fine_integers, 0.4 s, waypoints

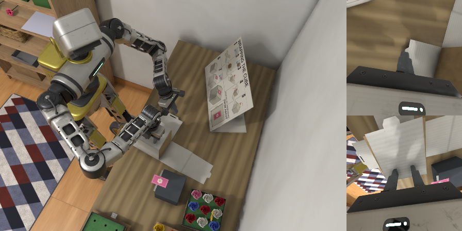R 399 -97 133, 0 -7 -100, 99 -11 0, 35. L 427 123 59, 42 -4 -91, -11 -99 -1, 0. Base. Camera 662 -543 1290, -17 45 -88, 91 41 4
39925,-9703,13339,23017,20670,-755,3473,42687,12333,5916,30435,-1736,6775,0,0,0,0

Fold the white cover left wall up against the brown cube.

39933,-9708,13052,23005,20669,-801,3472,42826,13490,1716,30404,-1607,6755,0,0,7,2
